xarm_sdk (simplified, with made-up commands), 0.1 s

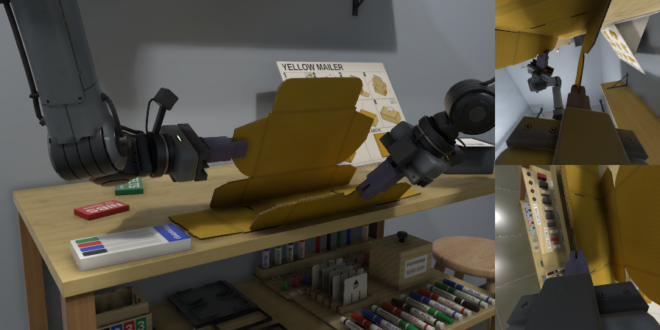R 214 -50 48, 60 37 -71, 76 -1 65, 2. L 330 137 121, -4 -100 -1, 92 -4 39, 2. Base. Camera -326 535 254, 83 -52 -21, -54 -84 0
right.set_servo_cartesian([214.2, -49.6, 48.2, 137.7, -16.5, 104.0])
right.set_gripper_position(22)
left.set_servo_cartesian([330.4, 136.6, 121.4, 91.1, 67.1, -1.2])
left.set_gripper_position(16)
base.move(0.0, 0.0, 0.0)

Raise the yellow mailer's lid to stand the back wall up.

right.set_servo_cartesian([217.1, -50.0, 49.7, 142.1, -17.9, 103.2])
right.set_gripper_position(0)
left.set_servo_cartesian([357.3, 136.9, 127.2, 88.4, 79.3, -0.7])
left.set_gripper_position(269)
base.move(0.0, -0.1, 0.0)
